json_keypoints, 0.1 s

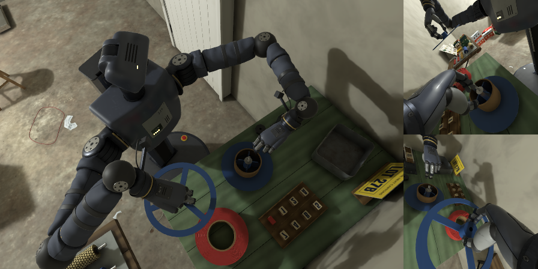R 403 -169 334, 0 0 -100, 91 41 0, 33, tips 15 21 124, 24 68 125, 6 70 125, -10 43 56, -22 42 51. L 490 175 170, -8 -23 -97, 30 92 -24, 26, tips 15 -26 125, 23 -67 125, 6 -67 125, -10 -41 66, -21 -40 59. Base. Camera 582 -183 1046, -32 27 -91, 77 63 -9
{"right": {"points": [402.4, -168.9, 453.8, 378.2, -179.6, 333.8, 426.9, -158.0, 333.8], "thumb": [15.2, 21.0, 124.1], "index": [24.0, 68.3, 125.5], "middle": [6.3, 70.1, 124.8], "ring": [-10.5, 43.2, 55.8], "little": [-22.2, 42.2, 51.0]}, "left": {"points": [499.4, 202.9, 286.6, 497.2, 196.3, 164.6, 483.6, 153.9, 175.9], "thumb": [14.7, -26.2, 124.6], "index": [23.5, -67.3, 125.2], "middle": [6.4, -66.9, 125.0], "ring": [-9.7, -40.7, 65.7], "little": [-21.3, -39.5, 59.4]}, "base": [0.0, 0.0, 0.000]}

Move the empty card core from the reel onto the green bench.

{"right": {"points": [402.5, -168.3, 454.6, 385.1, -176.3, 334.6, 420.1, -160.7, 334.6], "thumb": [18.0, 46.1, 117.0], "index": [21.8, 54.3, 121.3], "middle": [6.2, 59.4, 120.9], "ring": [-10.7, 42.8, 55.7], "little": [-21.9, 42.2, 51.1]}, "left": {"points": [499.3, 202.9, 284.2, 497.2, 196.5, 162.2, 483.6, 153.7, 173.4], "thumb": [14.6, -25.9, 123.8], "index": [23.5, -67.1, 125.2], "middle": [6.4, -67.3, 124.9], "ring": [-9.7, -40.7, 65.8], "little": [-21.1, -39.5, 59.5]}}
